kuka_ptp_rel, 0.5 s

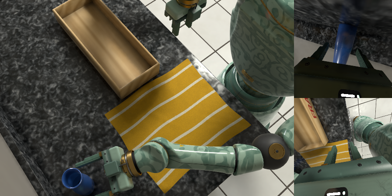R joints 129 49 -79 127 -105 130 -54, 367 -185 154, 1 0 -100, -100 -1 -1, 40. L joints 95 5 -80 46 30 -31 -114, 845 9 70, 92 -30 -26, 31 95 -1, 86. Torso joints 214. Base. Camera 768 187 873, -23 -32 -92, -81 59 0

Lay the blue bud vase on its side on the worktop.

R: PTP_REL {A1 -0.01, A2 0.07, A3 -0.02, A4 0.01, A5 -0.01, A6 -0.01, A7 -0.06}
L: PTP_REL {A1 1.54, A2 -5.31, A3 -2.73, A4 -11.49, A5 4.96, A6 6.90, A7 -6.31}
L: GRIP(84.5)
